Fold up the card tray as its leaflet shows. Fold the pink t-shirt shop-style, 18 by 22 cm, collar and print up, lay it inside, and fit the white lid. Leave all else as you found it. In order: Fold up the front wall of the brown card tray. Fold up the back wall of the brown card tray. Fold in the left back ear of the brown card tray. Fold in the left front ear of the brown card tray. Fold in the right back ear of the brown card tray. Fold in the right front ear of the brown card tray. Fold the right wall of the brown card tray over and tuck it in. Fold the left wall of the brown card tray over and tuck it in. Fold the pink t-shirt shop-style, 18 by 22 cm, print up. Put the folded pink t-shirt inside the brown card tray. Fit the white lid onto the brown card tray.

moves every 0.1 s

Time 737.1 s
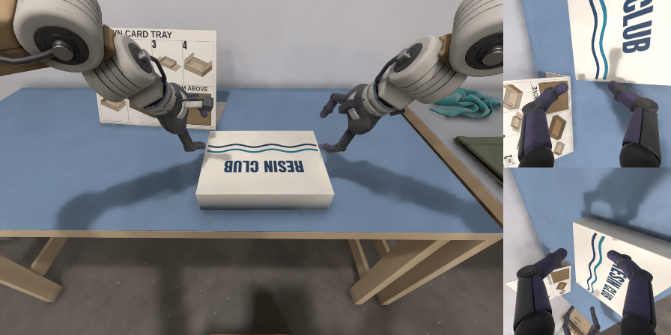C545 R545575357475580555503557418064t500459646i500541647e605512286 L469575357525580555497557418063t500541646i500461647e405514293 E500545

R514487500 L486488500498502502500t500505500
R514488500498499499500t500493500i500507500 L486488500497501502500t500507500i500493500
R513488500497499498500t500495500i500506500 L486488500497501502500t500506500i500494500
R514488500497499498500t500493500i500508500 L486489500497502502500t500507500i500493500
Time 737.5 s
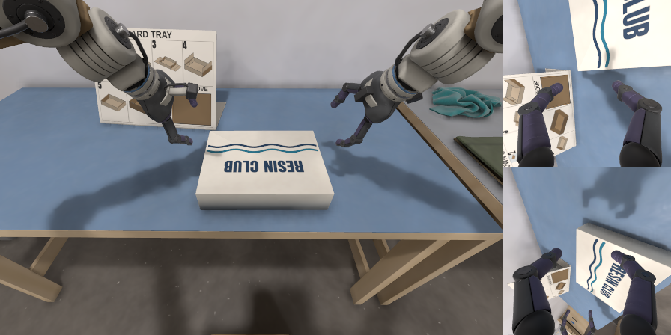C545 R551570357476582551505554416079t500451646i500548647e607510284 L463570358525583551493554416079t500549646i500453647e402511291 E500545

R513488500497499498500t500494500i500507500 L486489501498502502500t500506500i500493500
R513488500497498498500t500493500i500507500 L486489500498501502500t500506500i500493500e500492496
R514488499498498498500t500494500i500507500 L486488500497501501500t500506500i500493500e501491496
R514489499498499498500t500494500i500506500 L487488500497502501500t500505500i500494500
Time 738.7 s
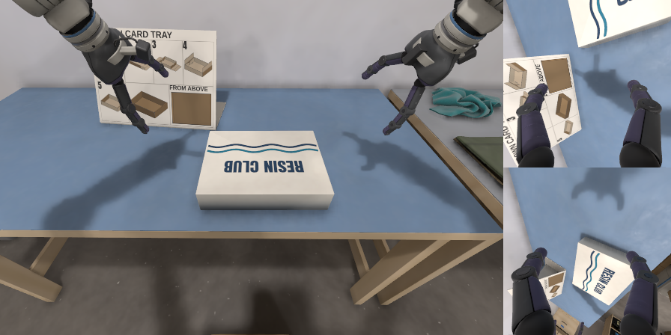C545 R569557358479589540514543411126t500427646i500572647e604502280 L446557360522589539483543411126t500573646i500428647e403501286 E500545

R504496499
L499498499500500501500
hold
hold
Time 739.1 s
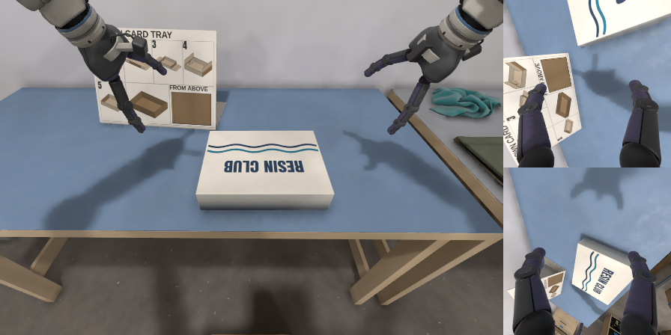C545 R570557358479590539515542411126t500426646i500574647e604501280 L445556360522590539483542411126t500575646i500426647e404500285 E500545

hold
hold
hold
hold
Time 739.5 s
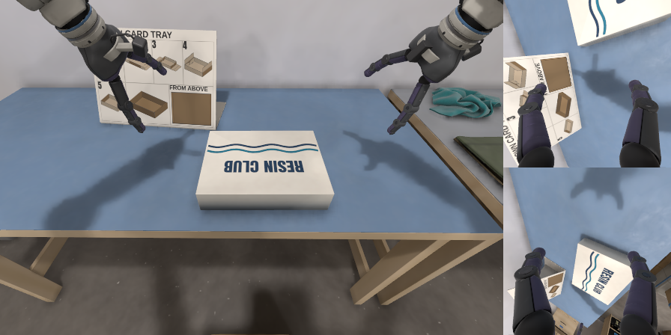C545 R570557358480590539515542411126t500426646i500574647e604501280 L445556360522590539483542411126t500575646i500426647e404500285 E500545

hold
hold
hold
hold
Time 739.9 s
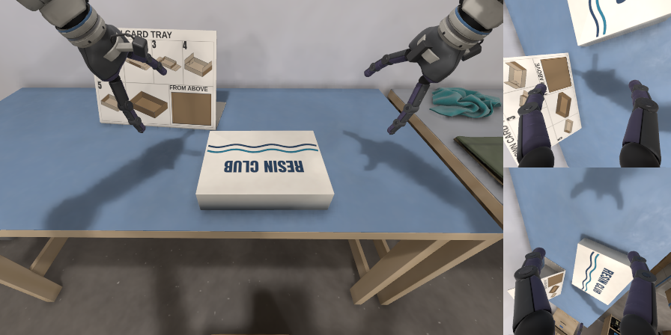C545 R570557358480590539515542411126t500426646i500574647e604501280 L445556360522590539483542411126t500575646i500426647e404500285 E500545

done
